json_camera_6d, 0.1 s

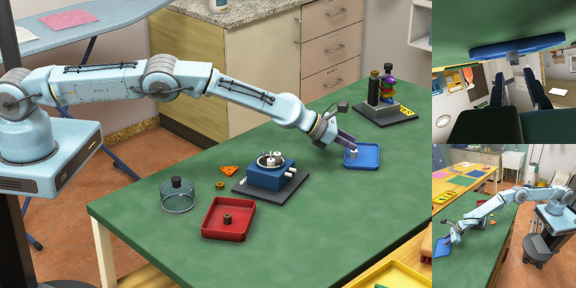R 352 3 1765, 88 45 15, 9 -47 88, 31. Base. Camera 920, -5 -88 -48
{"arm": {"position": [0.352, 0.003, 1.765], "rotation": [-0.465, 0.757, 0.459, 0.090, -0.475, 0.876], "gripper": 0.031}, "base": [0.000, 0.000, 0.000]}

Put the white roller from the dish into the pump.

{"arm": {"position": [0.352, 0.005, 1.767], "rotation": [-0.465, 0.757, 0.459, 0.090, -0.475, 0.875], "gripper": 0.031}, "base": [0.000, 0.000, 0.000]}
